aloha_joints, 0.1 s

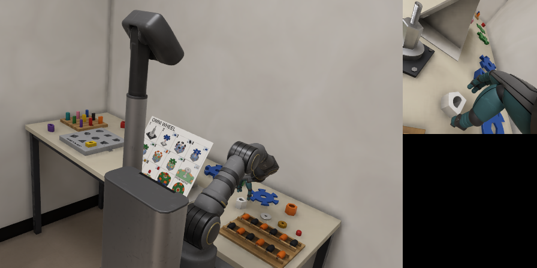R joints -4 48 4 71 40 49 -85, 589 163 869, 0 0 -100, 38 92 0, 60, tips 12 3 104, 17 75 106, 3 76 105. Torso joints 507. Base. Camera -618 -490 1597, 75 58 -33, 64 -76 13
[-0.075, 0.835, 0.069, 1.246, 0.697, 0.852, -1.478, 0.74, 0.012, 0.003, 0.104, 0.017, 0.075, 0.106, 0.003, 0.076, 0.105, 0.507, 0.000, 0.000, 0.000]

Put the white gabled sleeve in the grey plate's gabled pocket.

[-0.078, 0.843, 0.071, 1.249, 0.701, 0.837, -1.480, 0.73, 0.012, 0.005, 0.104, 0.017, 0.074, 0.106, 0.003, 0.074, 0.105, 0.507, 0.000, 0.000, 0.000]
